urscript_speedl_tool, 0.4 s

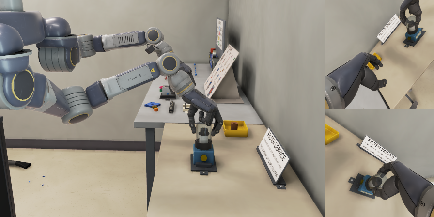R 127 374 1018, 0 100 1, 98 0 -18, 44, tips 16 17 124, 24 77 125, 6 76 125, -10 42 57, -21 40 52. L 65 319 1298, 0 100 0, -91 0 41, 40, tips 15 -19 124, 24 -75 125, 6 -74 125, -10 -41 65, -22 -39 59. Base. Camera 491, 0 28 96, 100 1 0

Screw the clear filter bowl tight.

speedl(in_tool([0.001, 0.000, 0.001, 0.00, 0.00, 1.74]), a=5) # right
rq_move(181) # right
set_thumb([0.002, 0.034, -0.010]) # right
set_index([-0.001, -0.017, -0.004]) # right
set_middle([0.000, -0.017, -0.006]) # right
set_ring([-0.002, 0.004, -0.003]) # right
set_little([-0.001, 0.003, -0.001]) # right
speedl(in_tool([0.000, 0.000, 0.000, 0.00, 0.00, 0.00]), a=5) # left
rq_move(148) # left
set_thumb([0.000, 0.000, 0.000]) # left
set_index([0.000, 0.000, 0.000]) # left
set_middle([0.000, 0.000, 0.000]) # left
set_ring([0.000, 0.000, 0.000]) # left
set_little([0.000, 0.000, 0.000]) # left
set_base([0.000, 0.000, 0.000])
